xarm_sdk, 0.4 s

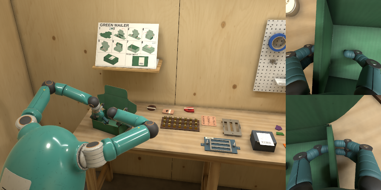R 606 -82 850, 65 0 -76, -6 -100 -4, 5, tips 0 -13 128, 12 9 129, -12 10 129. L 567 118 827, 36 12 -93, 6 -99 -11, 45, tips 0 32 129, 12 -30 130, -12 -31 131. Base. Camera -609 -905 1863, 76 44 -47, 49 -87 -2
right.set_servo_cartesian([605.8, -81.6, 850.5, -176.6, -40.8, -5.4])
right.set_gripper_position(34)
right.move_thumb(0.0, -12.6, 127.9)
right.move_index(11.5, 8.7, 129.1)
right.move_middle(-11.5, 10.4, 129.3)
left.set_servo_cartesian([567.2, 118.0, 826.6, -173.4, -21.1, 0.8])
left.set_gripper_position(307)
left.move_thumb(0.0, 32.0, 128.9)
left.move_index(11.5, -30.3, 130.2)
left.move_middle(-11.5, -30.9, 130.5)
base.move(0.0, 0.0, 0.0)

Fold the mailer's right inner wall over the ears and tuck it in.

right.set_servo_cartesian([606.5, -81.1, 826.7, -176.8, -39.8, -5.4])
right.set_gripper_position(3)
right.move_thumb(0.0, -4.8, 124.3)
right.move_index(11.5, 2.6, 126.9)
right.move_middle(-11.5, 2.3, 126.3)
left.set_servo_cartesian([566.3, 120.5, 808.6, -171.3, -20.1, 0.0])
left.set_gripper_position(389)
left.move_thumb(0.0, 44.1, 135.6)
left.move_index(11.5, -30.4, 130.2)
left.move_middle(-11.5, -30.9, 130.4)
base.move(0.0, 0.1, 0.0)
